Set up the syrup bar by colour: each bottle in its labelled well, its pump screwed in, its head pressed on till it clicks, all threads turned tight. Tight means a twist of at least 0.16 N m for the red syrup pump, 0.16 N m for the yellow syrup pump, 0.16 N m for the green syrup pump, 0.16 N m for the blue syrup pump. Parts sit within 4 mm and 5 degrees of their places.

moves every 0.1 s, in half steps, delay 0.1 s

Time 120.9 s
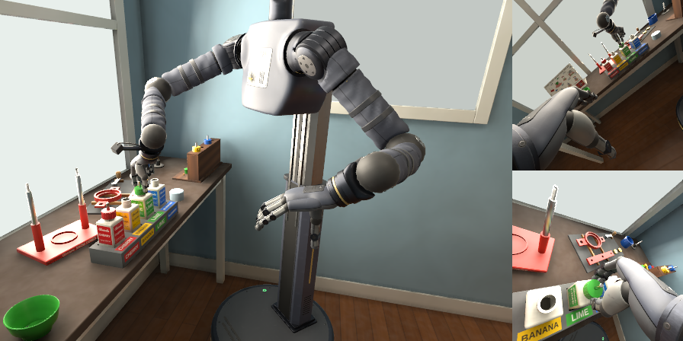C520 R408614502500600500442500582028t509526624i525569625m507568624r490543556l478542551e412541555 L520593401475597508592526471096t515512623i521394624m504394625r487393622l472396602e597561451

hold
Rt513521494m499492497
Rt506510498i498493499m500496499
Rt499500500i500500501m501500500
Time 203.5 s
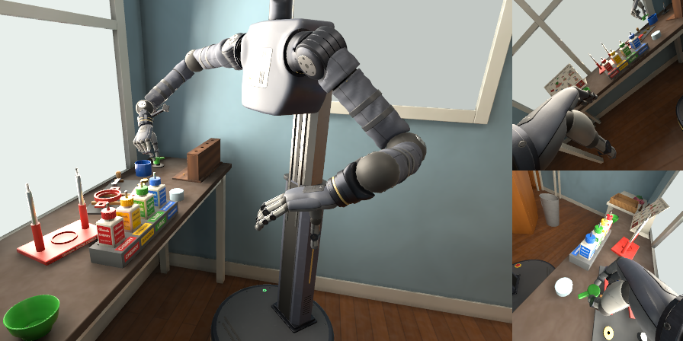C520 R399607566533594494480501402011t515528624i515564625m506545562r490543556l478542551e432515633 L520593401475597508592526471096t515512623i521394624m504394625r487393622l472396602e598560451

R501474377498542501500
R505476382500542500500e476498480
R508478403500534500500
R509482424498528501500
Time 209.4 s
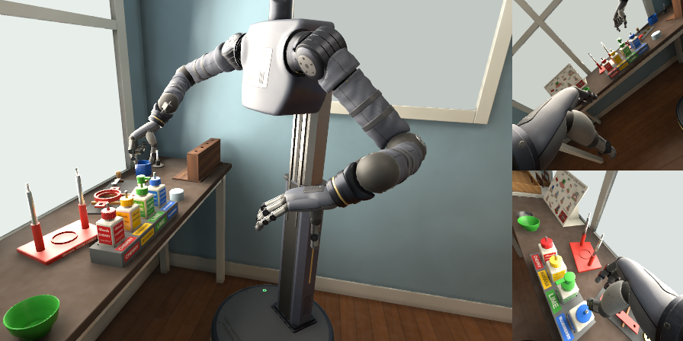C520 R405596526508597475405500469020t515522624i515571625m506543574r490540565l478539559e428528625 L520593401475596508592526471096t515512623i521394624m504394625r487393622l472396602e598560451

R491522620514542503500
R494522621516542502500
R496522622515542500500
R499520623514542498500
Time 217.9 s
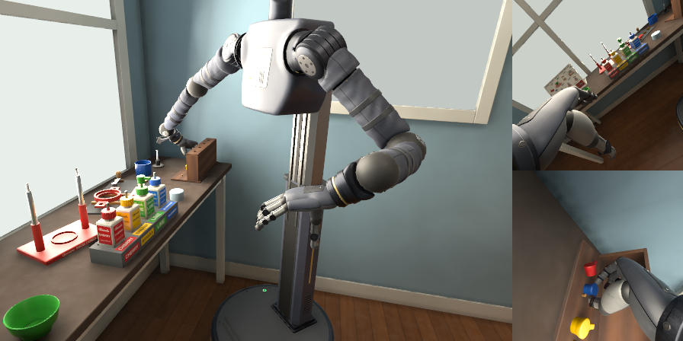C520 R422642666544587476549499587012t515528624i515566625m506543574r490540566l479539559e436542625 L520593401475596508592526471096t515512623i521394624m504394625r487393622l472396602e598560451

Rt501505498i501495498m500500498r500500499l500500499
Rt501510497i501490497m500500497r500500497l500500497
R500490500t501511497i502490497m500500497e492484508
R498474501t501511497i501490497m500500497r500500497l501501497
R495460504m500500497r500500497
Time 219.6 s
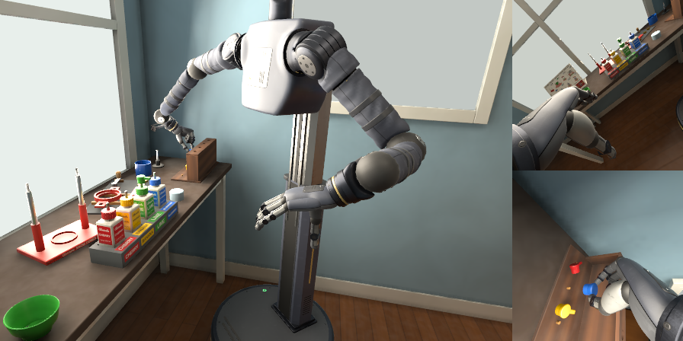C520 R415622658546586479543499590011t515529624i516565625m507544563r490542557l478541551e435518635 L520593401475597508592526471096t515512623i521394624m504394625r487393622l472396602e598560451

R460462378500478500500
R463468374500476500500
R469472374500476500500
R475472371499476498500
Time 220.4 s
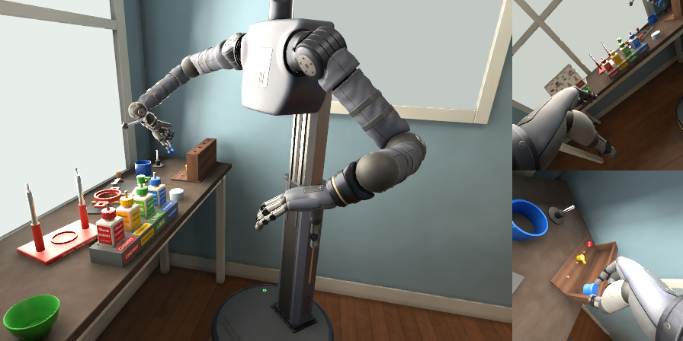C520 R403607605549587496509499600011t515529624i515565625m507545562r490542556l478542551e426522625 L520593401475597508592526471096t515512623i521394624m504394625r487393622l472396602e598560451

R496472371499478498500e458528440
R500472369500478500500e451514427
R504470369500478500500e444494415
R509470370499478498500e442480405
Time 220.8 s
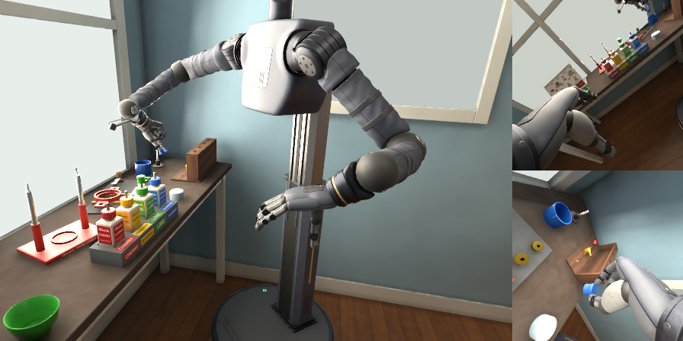C520 R402600577550587504493499600011t515529624i515565625m507545562r490542556l478542551e415525610 L520593401475597508592526471096t515512623i521394624m504394625r487393622l472396602e598560451

R514470372499476498500e444470396
R519470372500476500500e449462383
R523472372500476500500e458454372
R527476373497478499500e469448363
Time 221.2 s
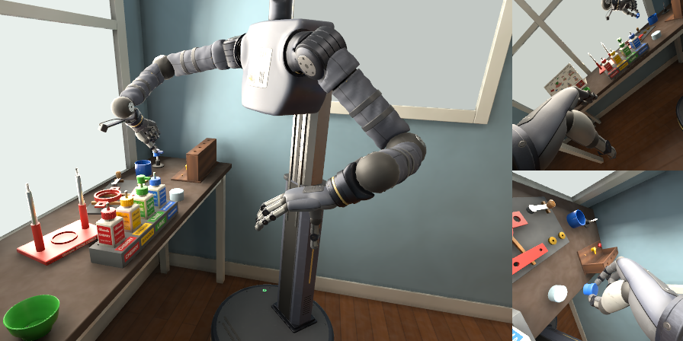C520 R406594549548587514475499597011t515529624i515565625m507545562r490542556l478542551e404517584 L520593401475597508592526471096t515512623i521394624m504394625r487393622l472396602e598560451

R530488382497478499500e483448366
R527508397500478500500e498464370
R518528427500484500500e507492401
R510538463
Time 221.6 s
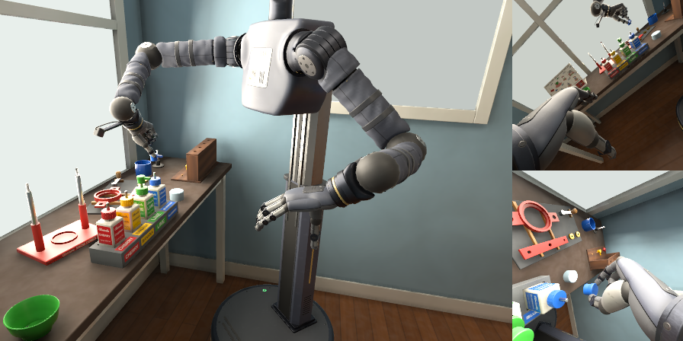C520 R411593526545587522459499591011t515529624i515565625m507545562r490542556l478542551e403510558 L521593401475596508592526471096t515512623i521394624m504394625r487393622l472396602e598560451

R504534489
R500518500
hold
hold
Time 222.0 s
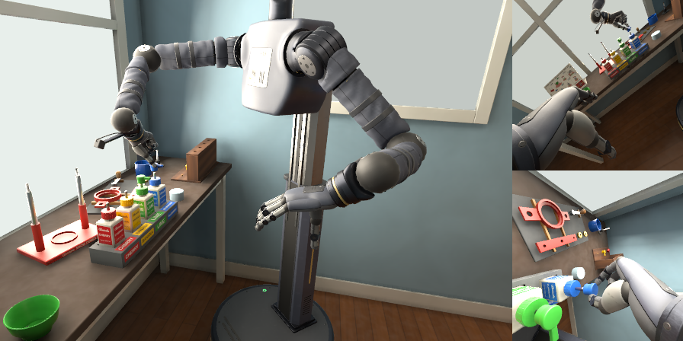C520 R412599523545587522458499591011t515529624i515565625m507545562r490542556l478542551e404513555 L520593401475597508592526471096t515512623i521394624m504394625r487393622l472396602e598560451

hold
hold
R500504500501502502500
R500508500501504502500
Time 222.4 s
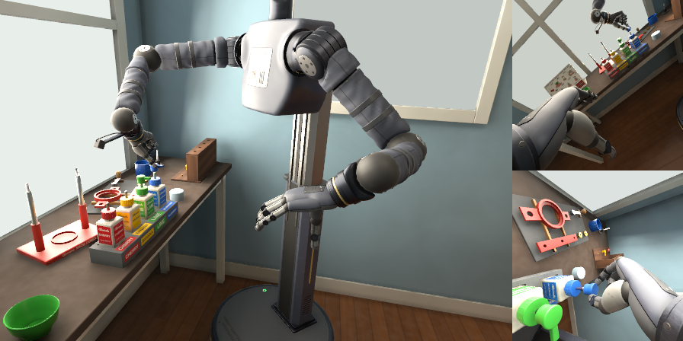C520 R412599523545587522458499591011t515529624i515565625m507545562r490542556l478542551e404513555 L521593401475596508592526471096t515512623i521394624m504394625r487393622l472396602e598560451

R500510500501504502500
R499510498
R499512498
R500512500
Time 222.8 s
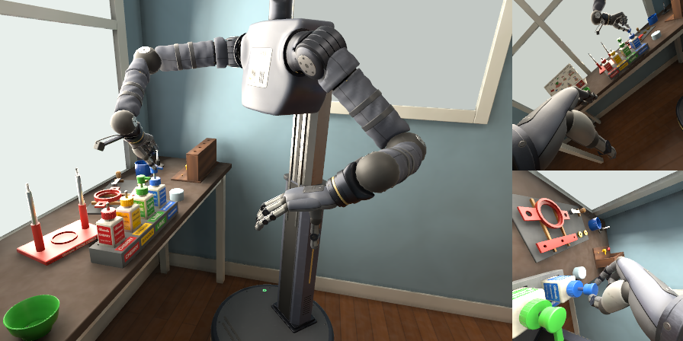C520 R412601522545587521460498592011t514529624i515565625m507545562r490542556l478542551e404515554 L520593401475596508592526471096t515512623i521394624m504394625r487393622l472396602e598560451

hold
hold
hold
R500510500t503514496i502486496r500501500
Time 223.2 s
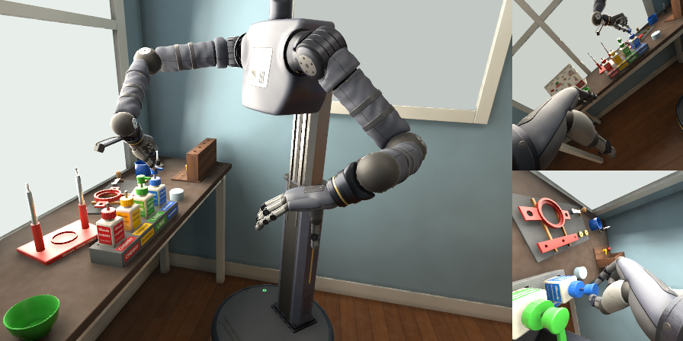C520 R412602522544587521460498592011t513530624i515565625m507545562r490542556l478542551e404515554 L521593401475596508592526471096t515512623i521394624m504394625r487393622l472396602e598560451

R500514500t503517495i503483495
R501518502t504517495
R501518502
R501516502
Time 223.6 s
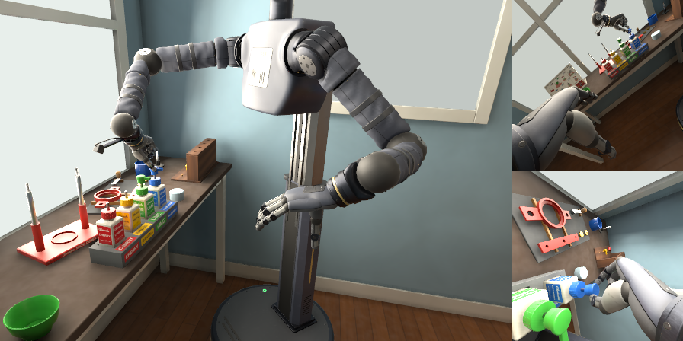C520 R412603522544587521460498592010t512530624i515565625m507545562r490543556l478542551e404516554 L521593401475596508592526471096t515512623i521394624m504394625r487393622l472396602e598560451

hold
hold
R503506501
R503500501t505515496i503485496
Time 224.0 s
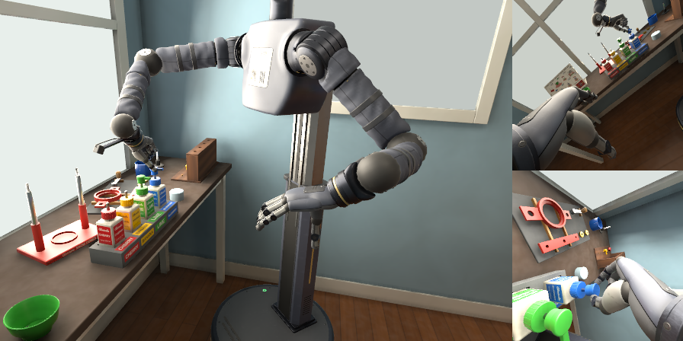C520 R412603522544587521460498592010t511530624i515565625m507545562r490543556l478542551e404516554 L521593401475596508592526471096t515512623i521394624m504394625r487393622l472396602e598560451

R503500501t504514496i502486496
Rt503513496
Ri501487496
Rt503512497
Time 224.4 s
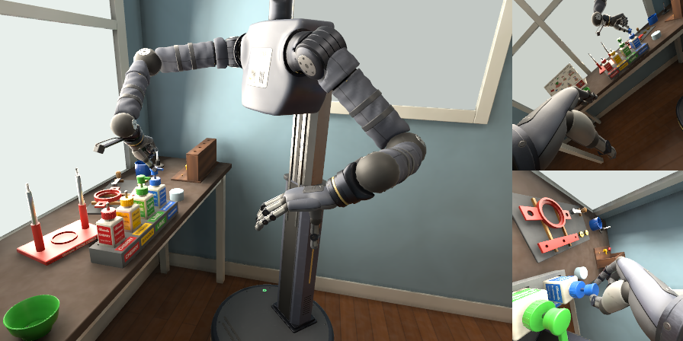C520 R412603522544587521460498592010t512530624i515565625m507545562r490543556l478542551e404516554 L520593401475596508592526471096t515512623i521394624m504394625r487393622l472396602e598560451

Rt502509498i501490498
Rt501503499i501497499
Rt500499500i500501500
Rt500498500i500502500
Rt500497500i500503500
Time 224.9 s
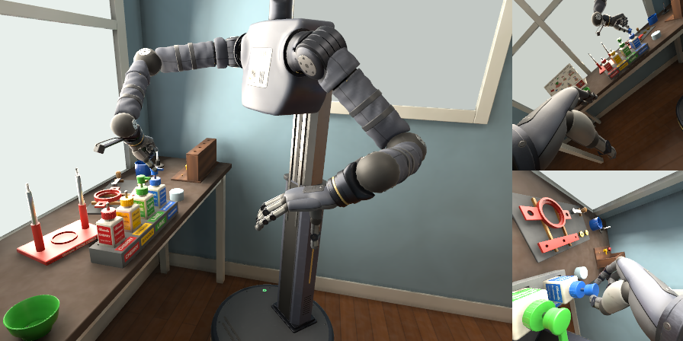C520 R412603522544587521460498592013t512528624i515567625m507545562r490543556l478542551e404516554 L520593401475596508592526471096t515512623i521394624m504394625r487393622l472396602e598560451

Ri500503500
hold
hold
Rt501498500m500499504r500498503l500499503
Rt502498500m500498507r500497504
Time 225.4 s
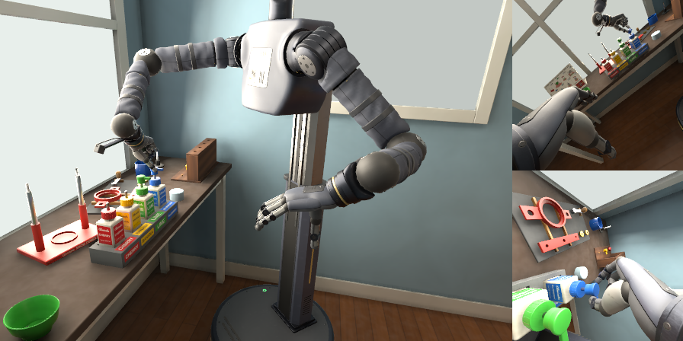C520 R412603522545587521460498592017t512526624i515570625m507545562r490543556l478542551e404516554 L520593401475596508592526471096t515512623i521394624m504394625r487393622l472396602e598560451

R500496500t502498500m500499508r500498507l501498506
R500484500t502499500m499499507l500499504
R500468500m499500505r500500504l500500503
R500448500m500500502r500500502l500500502
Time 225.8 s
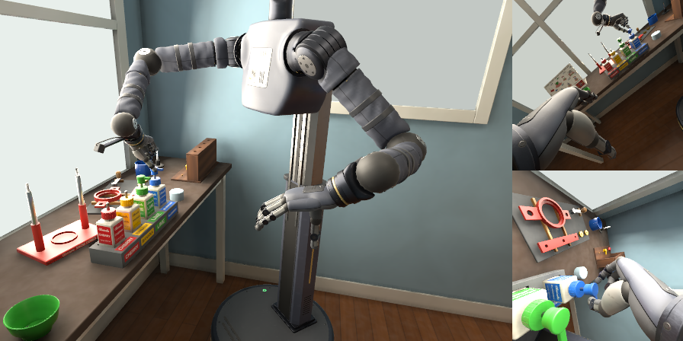C520 R412601522544587521460498592018t514524624i515570625m506543572r490540563l478540556e404514555 L520593401475596508592526471096t515512623i521394624m504394625r487393622l472396602e598560451

R500436500m500501502r500500502
R500446500r500500502e496460511
R500462500l501500501e498460501
R500480500
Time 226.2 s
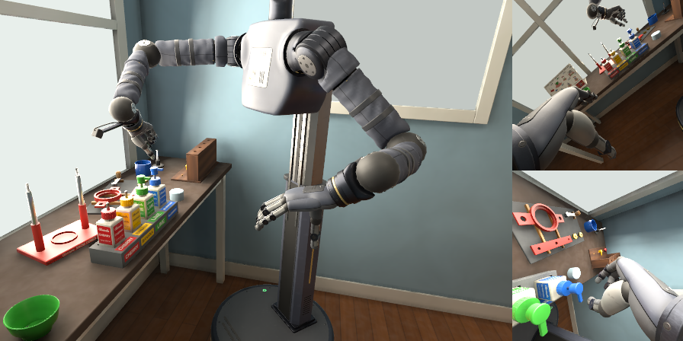C520 R412589522544587521460498592018t515524624i515571625m506544574r490540566l478540558e403506557 L521593401475596508592526471096t515512623i521394624m504394625r487393622l472396602e598560451

hold
Rl500499501
hold
hold
B500500504
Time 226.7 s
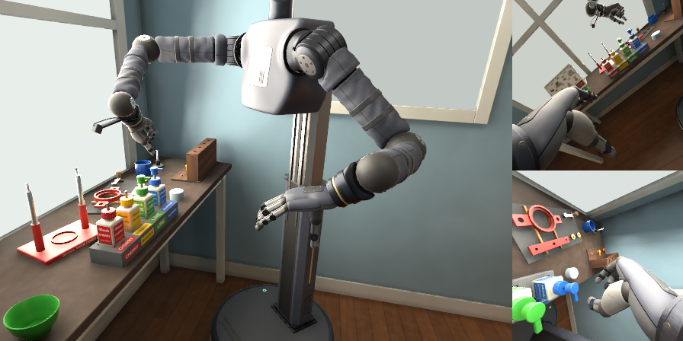C520 R412587522545587521460498592018t515524624i515571625m506544574r490540566l478539559e403505557 L520593401475596508592526471096t515512623i521394624m504394625r487393622l472396602e598560451

B500500512
B500500522
R501500497 L502500499 B500500530
B500500538
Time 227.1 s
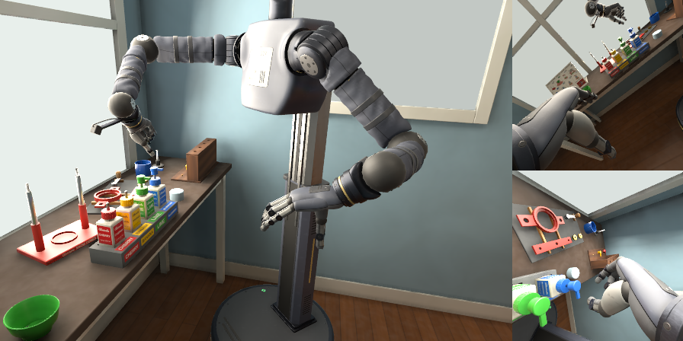C520 R412587517544587523456498590018t515524624i515571625m506544574r490540566l478539559e401505550 L526593401475597507593526475096t515512623i521394624m504394625r487393622l472396602e602560455

B500500546
L502500499 B500500553
B500500559
L502500501 B500500564
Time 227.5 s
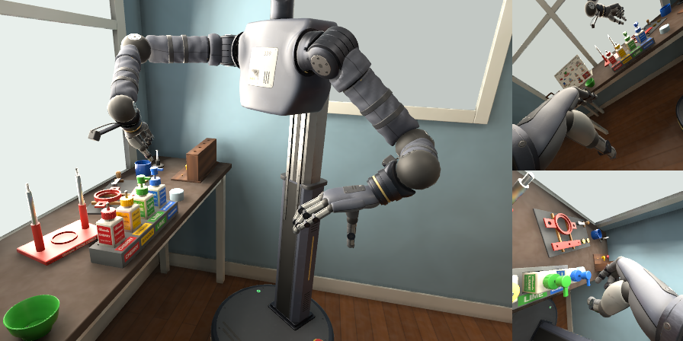C520 R416587501540587529444498583018t515524624i515571625m506544574r490540566l478539559e400505530 L545593402474597503596526489096t515512623i521394624m504394625r487393622l472396602e613560467

B500500569
R502498498 B500500574
B500500578
B500500580
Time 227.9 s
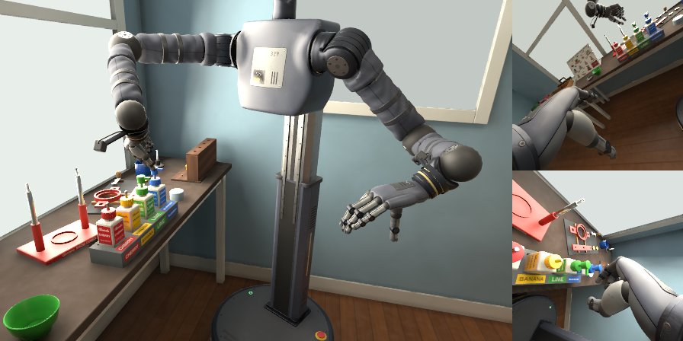C520 R425587477533587537428498569018t515524624i515571625m506544574r490540566l478539559e404505502 L572593408474597497596526510096t515512623i521394624m504394625r487393622l472396602e625560488

B500500582
B500500583
B500500583
B500500581
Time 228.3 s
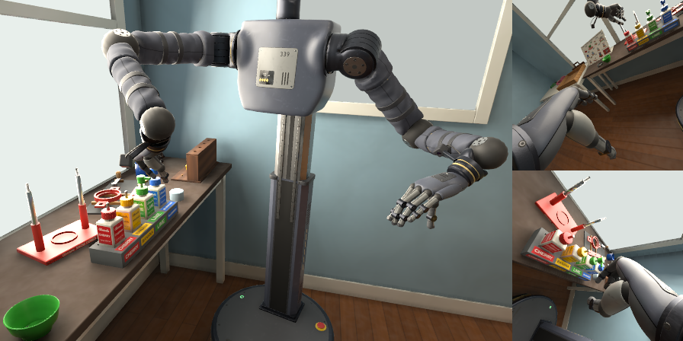C520 R441587453523587544413498549018t515524624i515571625m506544574r490540566l478539559e415505472 L601593423475596491591526533096t515512623i521394624m504394625r487393622l472396602e632560513

B500500579
B500500577
B500500573
B500500568
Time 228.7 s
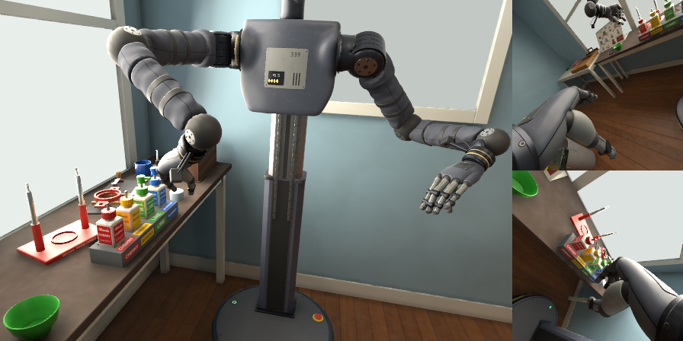C520 R462587435512587548404498527018t515524624i515571625m506544574r490540566l478539559e431505447 L624593443478596485580526554096t515512623i521394624m504394625r487393622l472396602e633560538

B500500562
R497500501 B500500556
B500500549
B500500542
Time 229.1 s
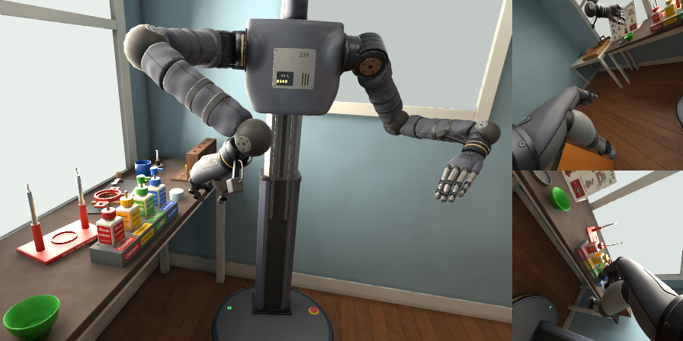C520 R480587425503587549400498509018t515524624i515571625m506544574r490540566l478539559e447505432 L639593462481596482569526567096t515512623i521394624m504394625r487393622l472396602e631560556

R499500502 L498500499 B500500534
B500500526
R497500500 B500500518
L499498499 B500500509
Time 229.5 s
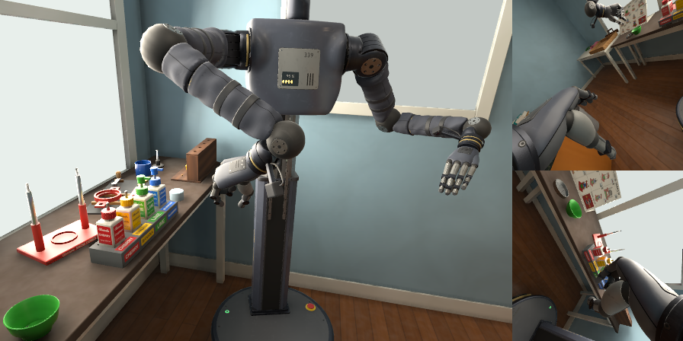C520 R490587421498587549400498499018t515524624i515571625m506544574r490540566l478539559e455505425 L645593473483596480562526574096t515512623i521394624m504394625r487393622l472396602e628560564

B496500502
L499500499 B485500500
R497500503 B469500501
B456500502
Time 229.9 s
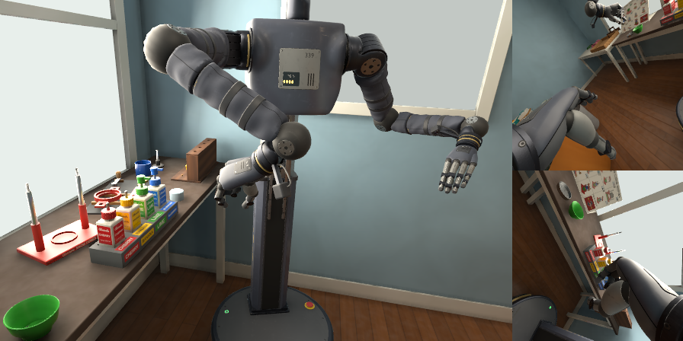C520 R491588423498587550400498498018t515524624i515571625m506544574r490540566l478539559e455505431 L645594477483597480562526574096t515512623i521394624m504394625r487393622l472396602e627560571

B447500503
B443500504
B443500504
B449500503
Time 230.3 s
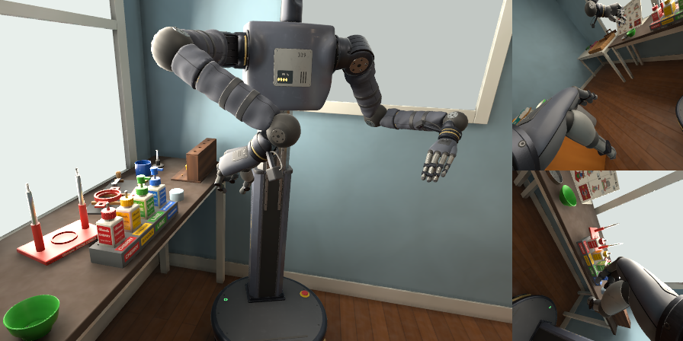C520 R488587448497587549400498498018t515524624i515571625m506544574r490540566l478539559e452505454 L642593503483596479561526575096t515512623i521394624m504394625r487393622l472396602e623560595

B459500503
B473500502
B488500501
B498500496
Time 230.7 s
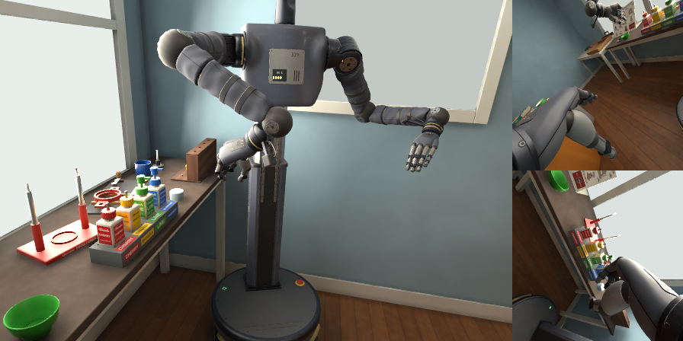C520 R486587463497587549400498497018t515524624i515571625m506544574r490540566l478539559e451505466 L639593519484596479560527575096t515512623i521394624m504394625r487393622l472396602e621560609

B501500487
B501500476
L497498500 B500500467
R496498507 B500500459
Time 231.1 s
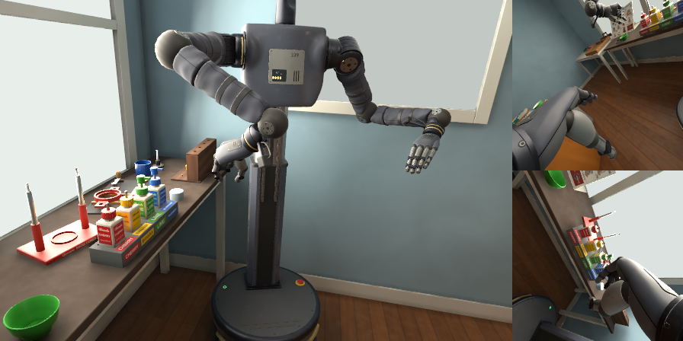C520 R482588463499587549400498502018t515524624i515571625m506544574r490540566l478539559e445505470 L637594512483596480564526572096t515512623i521394624m504394625r487393622l472396602e623560602

B500500451
B500500443
B500500437
R498500499 L497500498 B500500431
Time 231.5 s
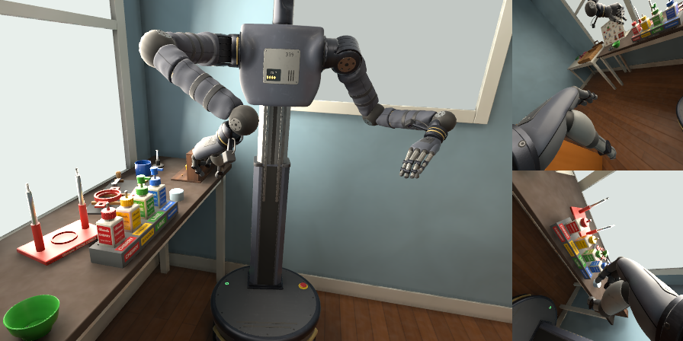C520 R465587471507587549401498517018t515524624i515571625m506544574r490540566l478539559e429505485 L626593495480596483574526562096t515512623i521394624m504394625r487393622l472396602e627560585

L497498501 B500500426
B500500422
B500500420
R500500500 B500500419
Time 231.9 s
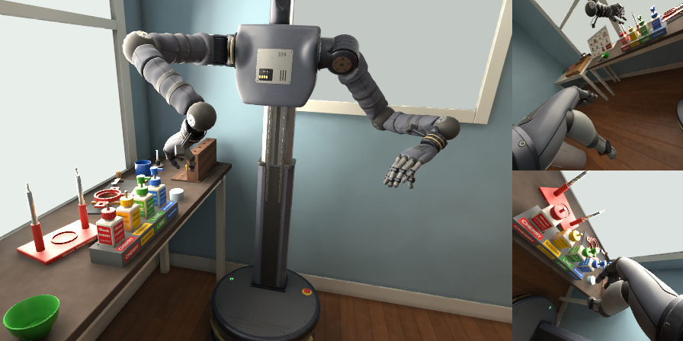C520 R443587487518587546408498539018t515524624i515571625m506544574r490540566l478539559e411505509 L606593474477596488586526543096t515512623i521394624m504394625r487393622l472396602e627560560

R500500500 B500500419
B500500420
B500500422
B500500425
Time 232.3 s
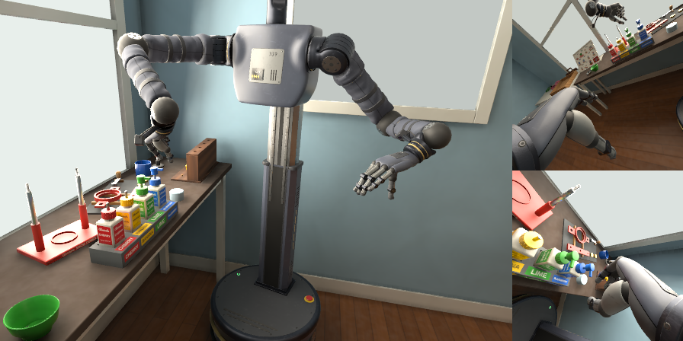C520 R425587508528587540420498560018t515524624i515571625m506544574r490540566l478539559e399505537 L580593456474597494594526521096t515512623i521394624m504394625r487393622l472396602e621560535

B500500429
B500500435
B500500442
B500500449
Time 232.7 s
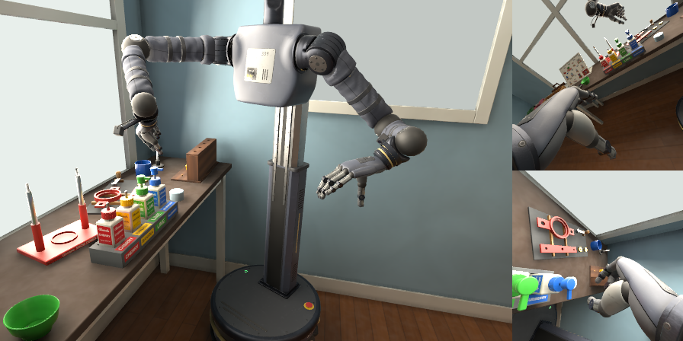C520 R414587530536587534434498575018t515524624i515571625m506544574r490540566l478539559e394505562 L554593447474597500597526501096t515512623i521394624m504394625r487393622l472396602e611560517

B500500457
B500500465
R502500498 L502500500 B500500475
B500500484
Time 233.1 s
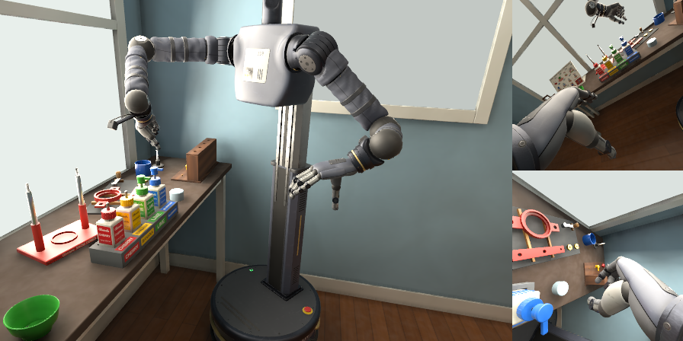C520 R409587543540587529444498583018t515524624i515571625m506544574r490540566l478539559e394505576 L538593444474597503596526489096t515512623i521394624m504394625r487393622l472396602e605560507

L504500501
hold
hold
hold
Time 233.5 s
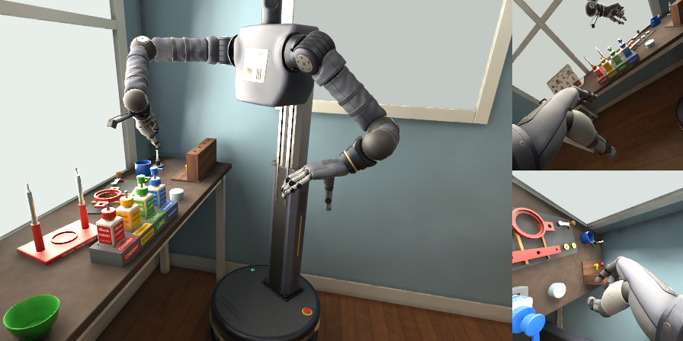C520 R409587545540587528445498584018t515524624i515571625m506544574r490540566l478539559e394505578 L537593444474597503596526488096t515512623i521394624m504394625r487393622l472396602e604560506

R500500500
hold
hold
R495506522500506500500
R489512548502514500500
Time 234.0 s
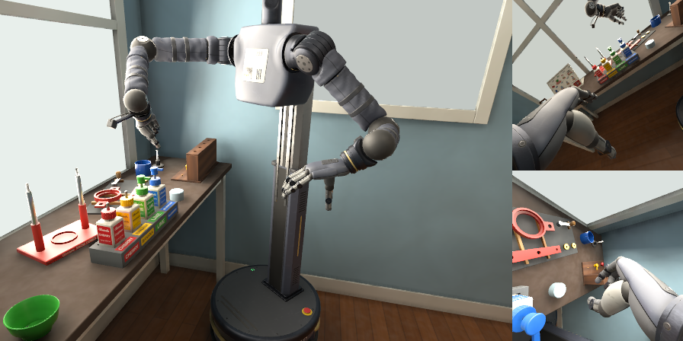C520 R409587545540587528445498584018t515524624i515570625m506544574r490540566l478539559e393505579 L537593444474596503596526488096t515512623i521394624m504394625r487393622l472396602e604560507

R480520581502524500500
R474528607502532500500
R474532623502536501500
R479532626504538501500e494506612
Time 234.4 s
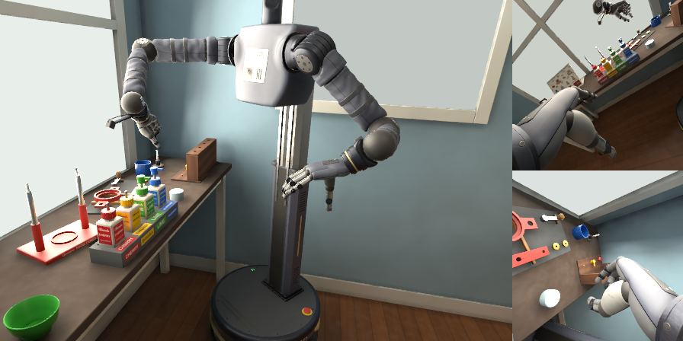C520 R405592564545587521463497593018t515524624i515571625m506544574r490540566l478539559e390507599 L537593444474596503596526488096t515512623i521394624m504394625r487393622l472396602e604560507

R483532627504540499500e503504613
R485532627504542499500e511504615
R490532628504544499500e519504613
R494532629504544499500e529508610
